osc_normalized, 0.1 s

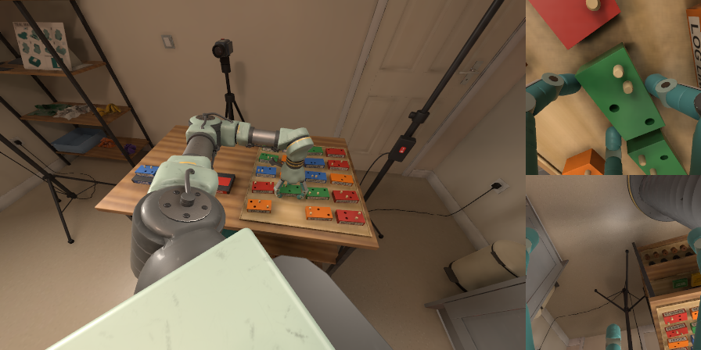R 312 -248 295, 0 0 -100, 0 100 0, 142, tips 0 -82 147, 71 41 147, -71 41 147. L 419 377 27, 0 0 -100, 65 76 0, 68, tips 0 42 147, 37 -22 147, -36 -21 147. Base. Head 55 45. Camera 72 67 577, 40 58 -71, 82 -57 0

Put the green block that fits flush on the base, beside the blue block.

[0.000, 0.000, 0.000, 0.000, 0.000, 0.000, -1.00, 0.000, 0.000, 0.000, 0.000, 0.000, 0.000, 0.000, 0.000, 0.000, -0.005, 0.003, 0.012, 0.000, 0.000, 0.000, 0.16, 0.000, 0.033, -0.005, 0.021, -0.012, -0.006, -0.021, -0.012, -0.006, 0.000, 0.000, 0.000, 0.000, 0.000]
